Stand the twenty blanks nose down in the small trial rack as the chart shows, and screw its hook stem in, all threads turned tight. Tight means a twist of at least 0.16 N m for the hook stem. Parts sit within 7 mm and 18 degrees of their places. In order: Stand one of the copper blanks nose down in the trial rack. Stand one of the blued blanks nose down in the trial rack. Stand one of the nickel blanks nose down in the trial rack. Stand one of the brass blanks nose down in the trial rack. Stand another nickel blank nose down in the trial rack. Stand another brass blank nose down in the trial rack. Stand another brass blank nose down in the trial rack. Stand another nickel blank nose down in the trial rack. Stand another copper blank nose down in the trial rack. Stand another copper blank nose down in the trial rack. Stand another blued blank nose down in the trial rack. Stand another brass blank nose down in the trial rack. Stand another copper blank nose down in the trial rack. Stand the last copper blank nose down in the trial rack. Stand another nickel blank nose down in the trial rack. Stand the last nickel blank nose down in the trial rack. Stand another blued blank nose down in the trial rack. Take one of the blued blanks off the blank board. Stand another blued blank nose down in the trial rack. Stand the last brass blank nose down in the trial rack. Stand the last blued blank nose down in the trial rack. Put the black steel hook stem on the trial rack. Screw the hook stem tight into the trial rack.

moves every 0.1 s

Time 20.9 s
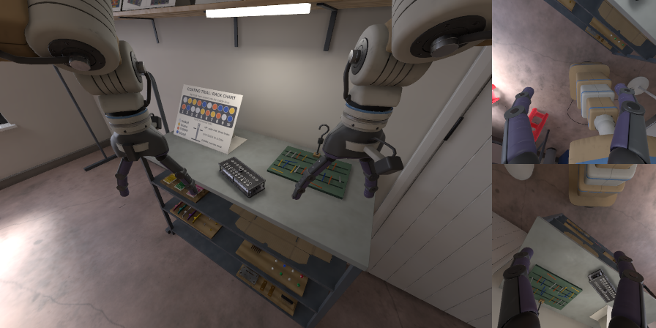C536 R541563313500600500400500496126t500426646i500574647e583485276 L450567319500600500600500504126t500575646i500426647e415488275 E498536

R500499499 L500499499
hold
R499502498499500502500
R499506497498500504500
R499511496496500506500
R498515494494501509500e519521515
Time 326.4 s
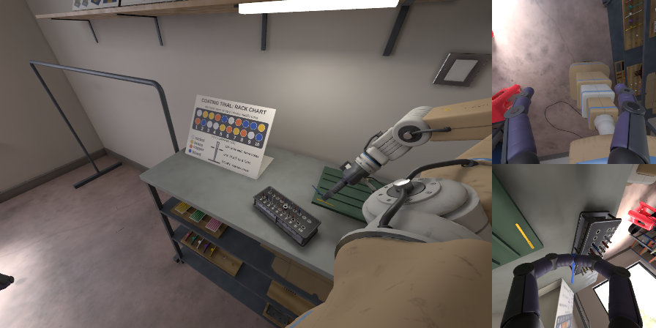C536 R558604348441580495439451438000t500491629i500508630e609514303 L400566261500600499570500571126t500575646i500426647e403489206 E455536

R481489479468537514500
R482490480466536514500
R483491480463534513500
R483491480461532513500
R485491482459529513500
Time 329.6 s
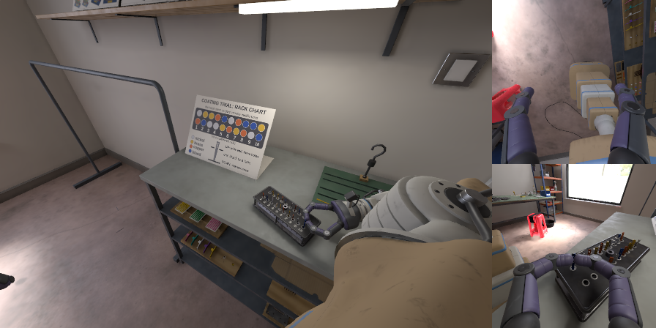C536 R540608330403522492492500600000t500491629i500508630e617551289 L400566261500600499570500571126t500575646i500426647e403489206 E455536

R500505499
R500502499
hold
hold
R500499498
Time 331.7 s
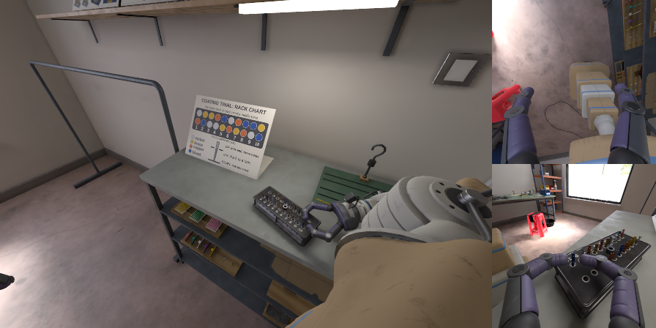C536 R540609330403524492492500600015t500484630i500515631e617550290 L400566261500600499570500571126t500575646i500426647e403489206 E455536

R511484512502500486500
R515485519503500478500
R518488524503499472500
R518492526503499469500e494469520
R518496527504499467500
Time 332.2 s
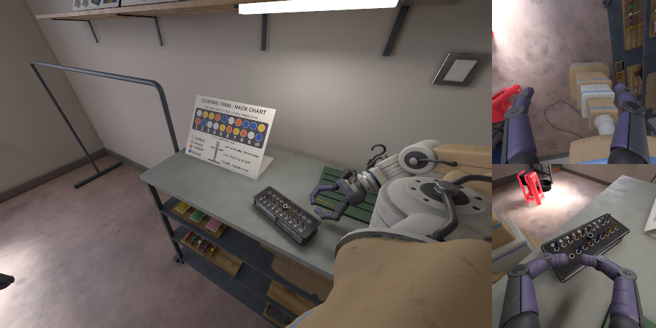C536 R549604341422562493490499600015t500484630i500515631e617534294 L400566261500600499570500571126t500575646i500426647e403489206 E455536

R518501527504499467500
R518506528503499467500
R517511528503499467500
R517515527504499467500
R516518525504499469500
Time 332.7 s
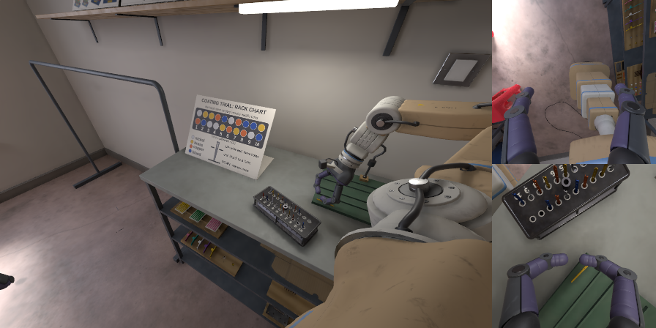C536 R560610356470595497487499599015t500484630i500515631e608526314 L400566261500600499570500571126t500575646i500426647e404489206 E455536

R514519520503500473500
R509516513502500481500e479513530
R505511506501500489500
R503505501
R501501500501500498500
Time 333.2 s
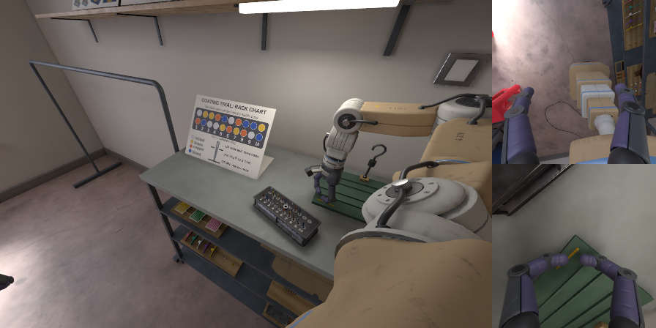C536 R565618363499600500487500599015t500484630i500515631e600531326 L400566261500600500570500571126t500575646i500426647e404489205 E455536

hold
R500499499
hold
hold
R500498499500493500500t500501500i500499499e498498502
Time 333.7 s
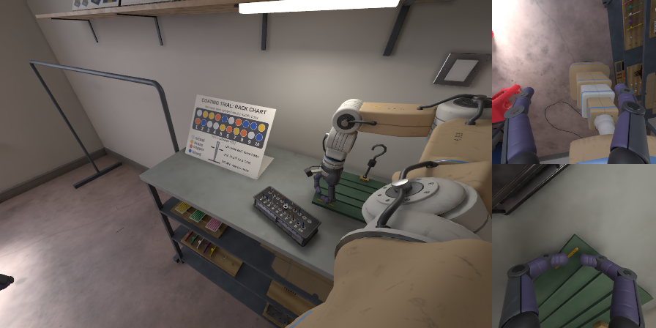C536 R565618364499600500485500599015t500484630i500515631e599532327 L400566261500600499570500571126t500575646i500426647e404489205 E455536

R499498499500484499500i500499500e497495503
R499498500500471499500e495492504
R498497502500460500500e494489504
R498496503500454500500e491484505
R497495504500451500500e491489506
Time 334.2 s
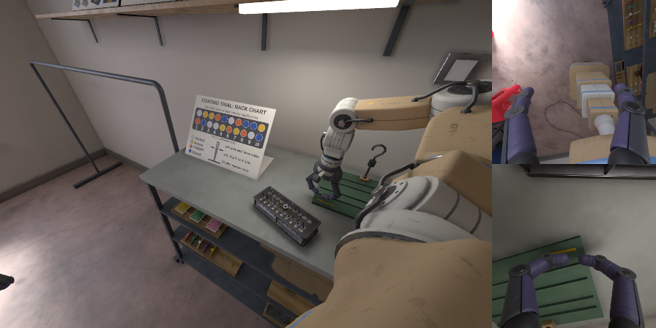C536 R564617365500600500429501570013t500484630i500514631e597526328 L400566261500600499570500571126t500575646i500426647e403489205 E455536

R496497504500455500500e491491506
R497499503500461500500
R499500501500475500500
R499500500501486500500
R500500499501494500500
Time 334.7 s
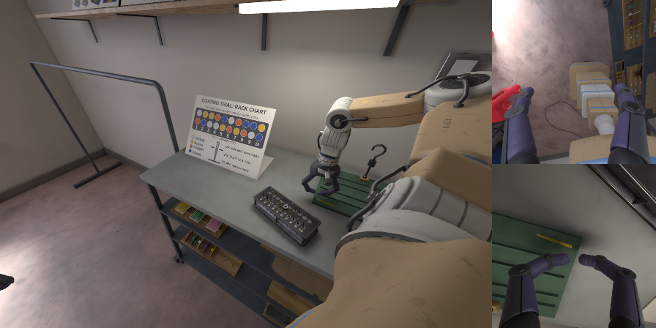C536 R563618367501600500403501526013t500484630i500514631e594523330 L400566261500600499570500571126t500575646i500426647e404489205 E455536

hold
hold
R500502498
R500506498
R501508497
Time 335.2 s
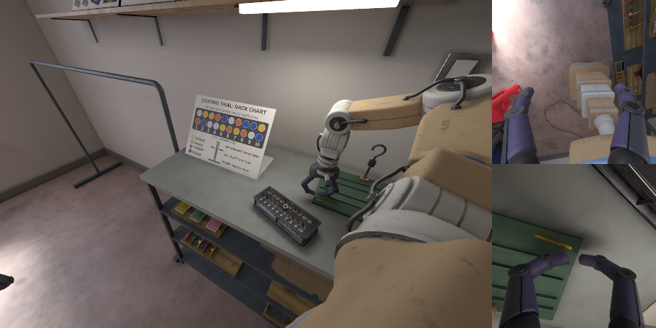C536 R563620367500600500403500525013t500484630i500514631e594524330 L400566261500600499570500571126t500575646i500426647e404489205 E455536

R501509497500500501500
R500507498
R500505498
R499502497
R497500495t500500501
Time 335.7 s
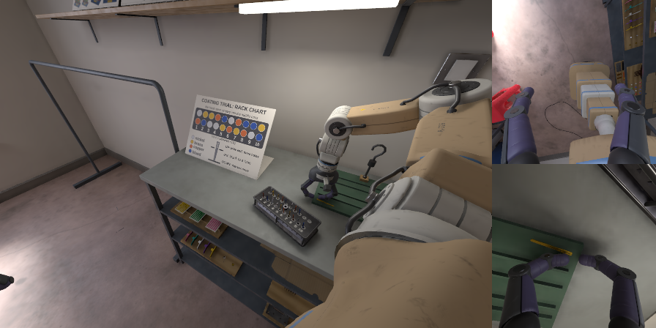C536 R562623366500600500403500525013t500485629i500514631e594526331 L400566261500600500570500571126t500575646i500426647e404489205 E455536

R496500494
R496500493
Rt500499502
hold
Rt500498503
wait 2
R499497498
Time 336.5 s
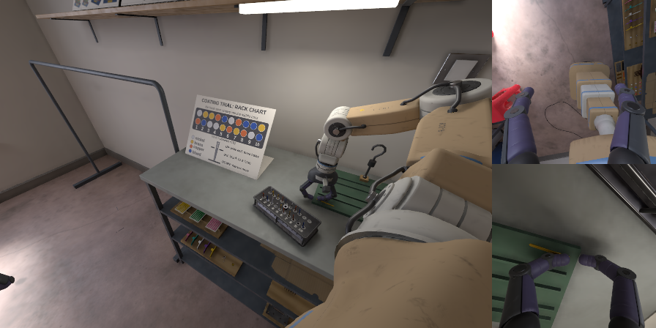C536 R561623365500600500403500525012t500486629i500514631e594526331 L400566261500600499570500571126t500575646i500426647e404489206 E455536

R499494498500502500500t500497503
R500490498500510500500
R501487497500521500500t500499500
R502488496500535500500t500501499
R503492496500546500500
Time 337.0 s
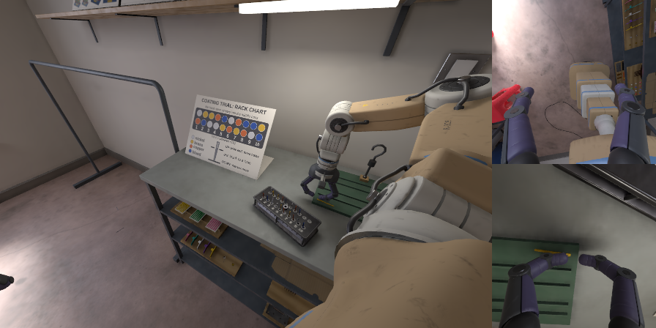C536 R561619364500600500415500553014t500483631i500514631e595524330 L400566261500600499570500571126t500575646i500426647e404489205 E455536

R504493495500554500500t500501499
R504494495500555500500
R504495495500552500500
R503498495500544500500
R502500496500530500500
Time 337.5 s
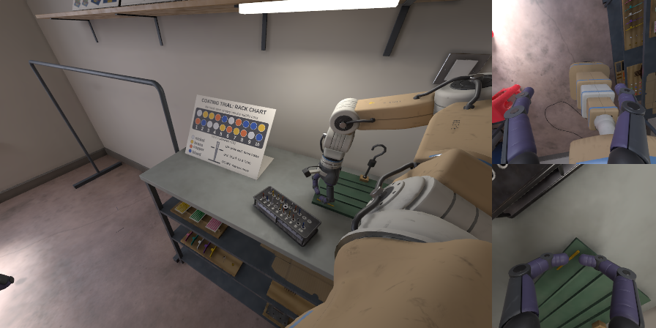C536 R563617362500600500492500600013t500484630i500514631e596523328 L400566261500600499570500571126t500575646i500426647e404489205 E455536

R501501497500517500500
R500500498501507500500
hold
R501498498500500500500
hold
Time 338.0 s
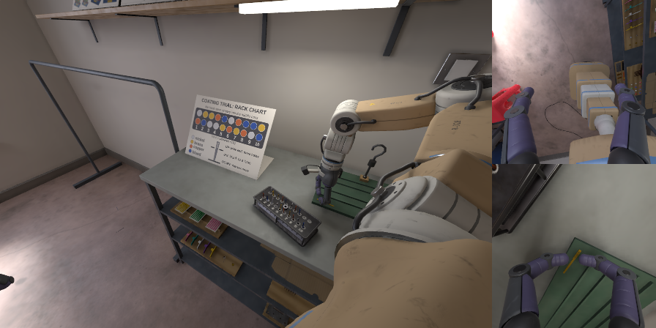C536 R563618362500600500508500600013t500484630i500514631e597523327 L400566261500600499570500571126t500575646i500426647e404489205 E455536

hold
hold
R500499499500492500500
R500498500500481500500
R499497501500466500500
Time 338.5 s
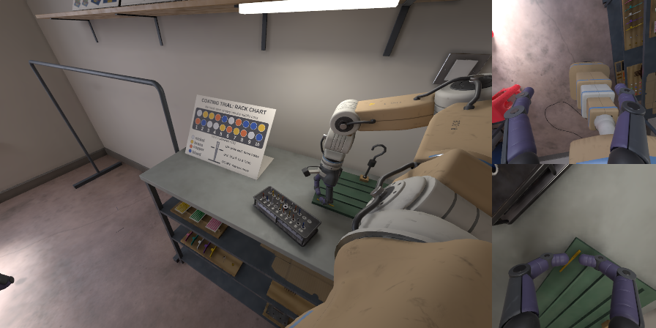C536 R563618362500600500488500599013t500484630i500514631e597523328 L400566261500600499570500571126t500575646i500426647e404489205 E455536

R499497503501454500500
R499497505501447500500
R499496506500445500500
R499497505500448500500
R500499504500454500500
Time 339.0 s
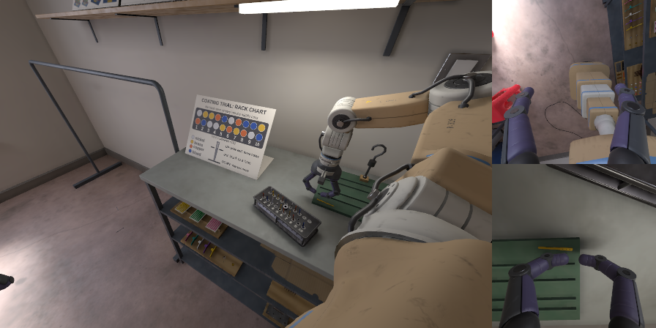C536 R563617366500600500412500548013t500484630i500514631e595523329 L400566261500600499570500571126t500575646i500426647e404489205 E455536

R500500503500468500500
R500501501500482500500
R500500499501492500500
R500499499
hold
hold
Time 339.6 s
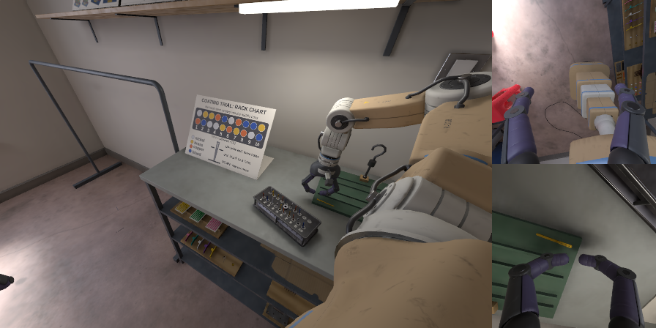C536 R563618367500600500403500525013t500484630i500514631e594524330 L400566261500600499570500571126t500575646i500426647e404489205 E455536

R501502498
R501505497
R500507497
R500508497
R500507498
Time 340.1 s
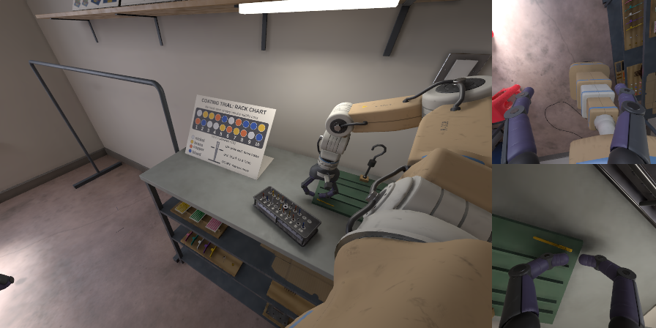C536 R563622366500600500403500525013t500484630i500514631e594525330 L400566261500600499570500571126t500575646i500426647e404489205 E455536

R500505498
R499502497
R497500495
R496499493
R496499494
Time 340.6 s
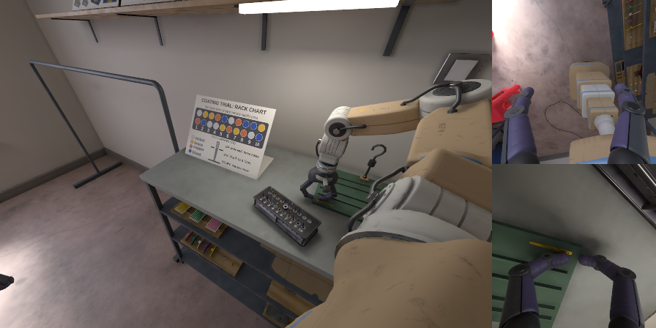C536 R562623365500600500403500525013t500485630i500514631e594526331 L400566261500600499570500571126t500575646i500426647e403489205 E455536

R498499496i500501500
hold
hold
hold
R500496498
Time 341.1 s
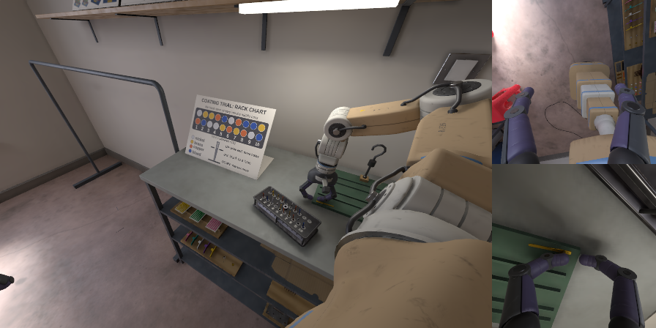C536 R561623365500600500403500525014t500485630i500515631e594527331 L400566261500600499570500571126t500575646i500426647e404489205 E455536

R500492498500502500500
R501488498500510500500
R502487498500520500500
R502489497500535500500
R502493496500546500500
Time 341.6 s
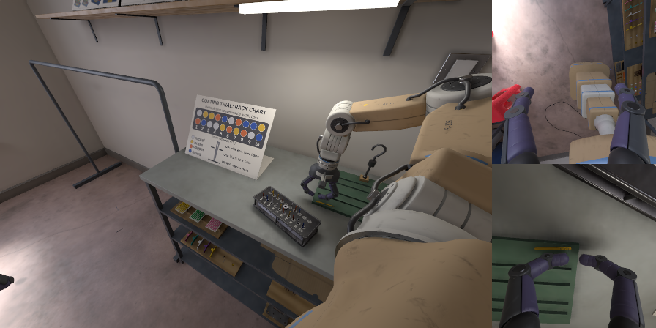C536 R561619364500600500415500553014t500484630i500515631e595524329 L400566261500600499570500571126t500575646i500426647e404489205 E455536

R503494495500553500500
R504494495500555500500
R504495495500551500500
R504497495500544500500
R502500496500530500500
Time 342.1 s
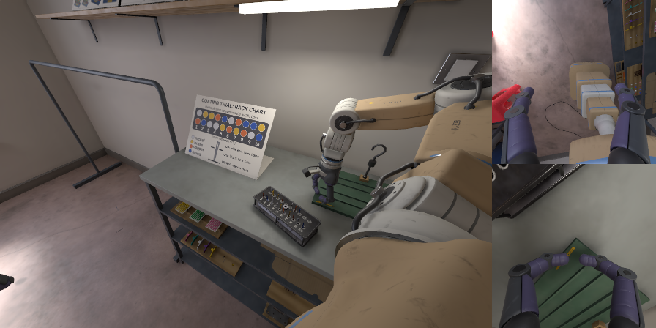C536 R563617362500600500492500600014t500484630i500515631e597523327 L400566261500600499570500571126t500575646i500426647e404489205 E455536

R501501497500517500500
R501500498500507500500
R501499498500502500500
R500499498
hold
hold
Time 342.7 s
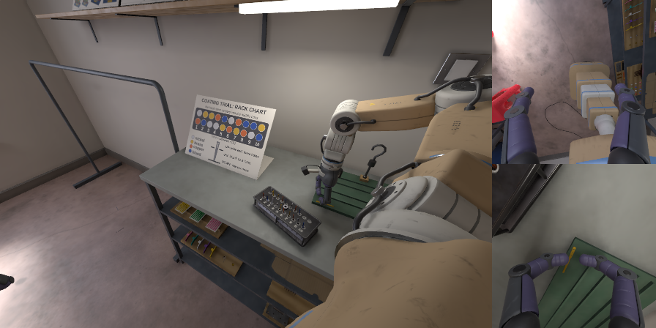C536 R563618362500600500508500600014t500484630i500515631e597524327 L400566261500600499570500571126t500575646i500426647e404489205 E455536

hold
R500502498
R500505498501501501500
R500508499
R500510499
R500509498
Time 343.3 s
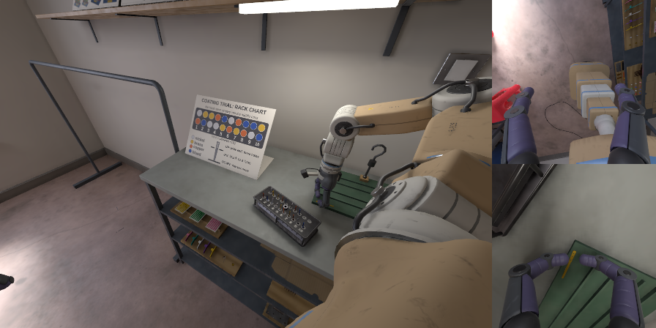C536 R563622362500600500509500600014t500484630i500515631e597525328 L400566261500600499570500571126t500575646i500426647e404489205 E455536

R500505498
hold
R500500499
hold
hold
Rt500505500i500495500
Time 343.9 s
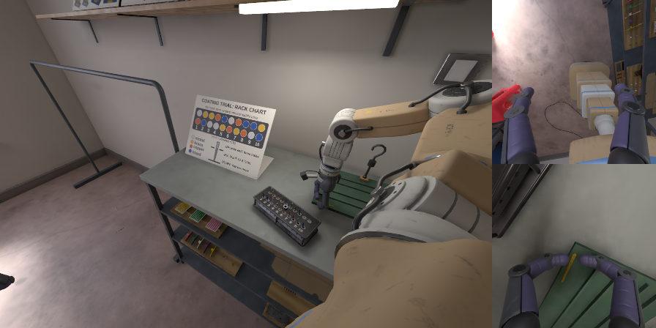C536 R563623362500600500509500600014t500484630i500515630e597526329 L400566261500600499570500571126t500575646i500426647e404489206 E455536

hold
hold
Rt500503500i500495500
hold
Rt500503500i500495500
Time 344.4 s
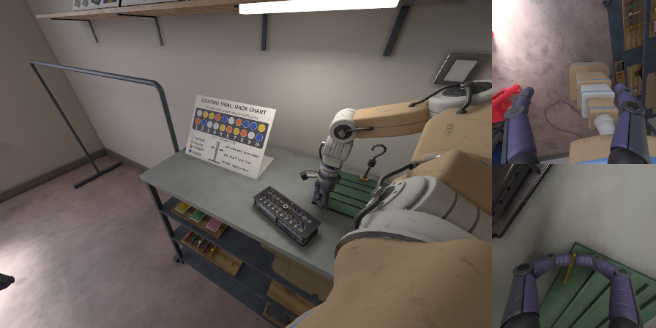C536 R563623362499600500509500600002t500490630i500509630e597526329 L400566261500600499570500571126t500575646i500426647e404489206 E455536

Rt500504500i500495500
hold
Rt500499500i500499500
Rt500501498i500496497
Rt500503497i500493496
Rt500505497i500493496
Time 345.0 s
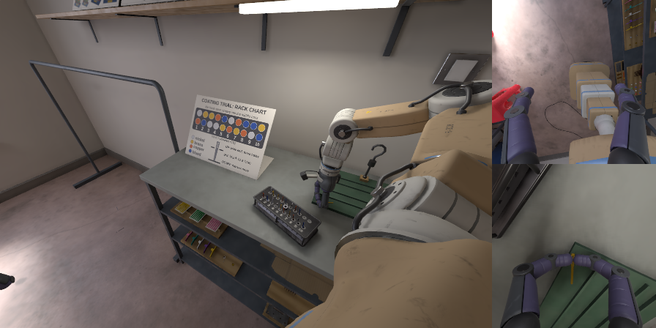C536 R563624362499600500509500600000t500490629i500507630e597526328 L400566261500600499570500571126t500575646i500426647e404489206 E455536

R500498498
R500495498
R500491498
R500486498
R499483497500500502500
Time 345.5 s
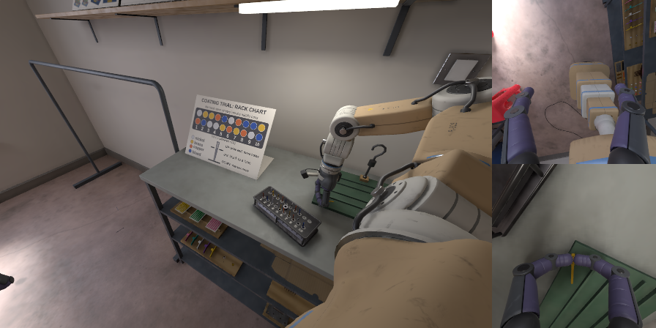C536 R563621362499600500509500600000t500490629i500507630e597525328 L400566261500600499570500571126t500575646i500426647e403489205 E455536

R499481495500500505500
R496478491501500511500
R493473485501499520500
R491470479501499527500
R490470476502499531500
